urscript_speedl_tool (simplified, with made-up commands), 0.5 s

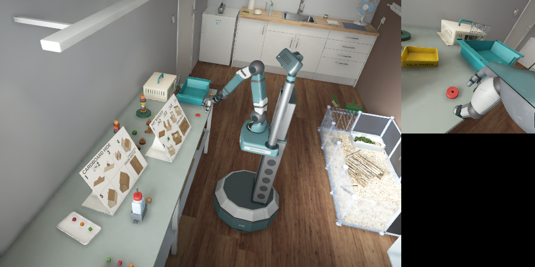R 123 1216 1941, -37 92 -15, -38 0 92, 36, tips 15 12 124, 15 81 125, 7 44 74. Base. Camera 2074, 5 60 80, 100 -8 0

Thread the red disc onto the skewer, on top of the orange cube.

speedl(in_tool([-0.016, -0.001, 0.008, -0.01, -0.02, 0.00]), a=5)
rq_move(160)
set_thumb([0.000, 0.000, 0.000])
set_index([0.000, 0.000, 0.000])
set_middle([0.000, 0.000, 0.000])
set_base([0.000, 0.000, 0.000])
